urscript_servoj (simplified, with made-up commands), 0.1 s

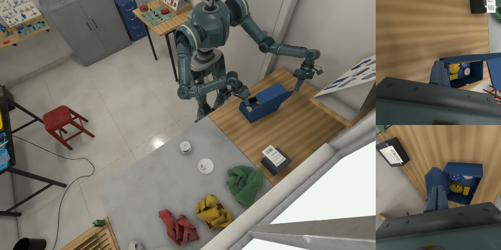R joints 42 37 -37 109 48 -86 139, 530 -166 217, 47 24 -85, -88 14 -45, 2. L joints 56 5 -2 51 33 -93 -24, 655 171 180, 22 -46 -86, -50 -81 31, 0. Torso joints 470. Base. Camera 877 -792 1116, -45 25 -86, 63 77 -11
right: servoj([0.7417, 0.6405, -0.6483, 1.9050, 0.8363, -1.5094, 2.4326])
right: rq_move(251)
left: servoj([0.9823, 0.0921, -0.0399, 0.8850, 0.5764, -1.6280, -0.4176])
left: rq_move(255)
set_torso([0.470])
set_base([0.000, 0.000, 0.0000])

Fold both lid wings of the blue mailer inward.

right: servoj([0.7247, 0.7119, -0.6563, 1.9235, 0.7596, -1.4649, 2.3599])
right: rq_move(214)
left: rq_move(254)
